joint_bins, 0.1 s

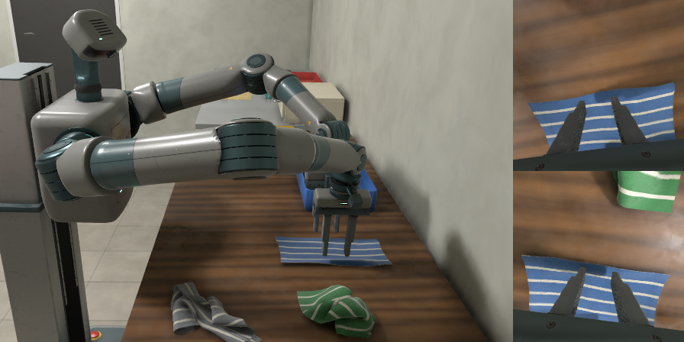R joints 109 27 -120 86 -67 67 141, 680 -151 43, 0 10 -99, -100 2 0, 44. L joints 109 6 -120 76 -60 65 147, 673 -31 42, 0 -10 -99, 100 -2 0, 44. Torso joints 569. Base. Camera 449 -1204 676, 2 93 -37, 100 -2 2

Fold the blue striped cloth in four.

127 126 127 127 127 128 129 88 127 126 127 127 127 128 129 88 128 128 128 128
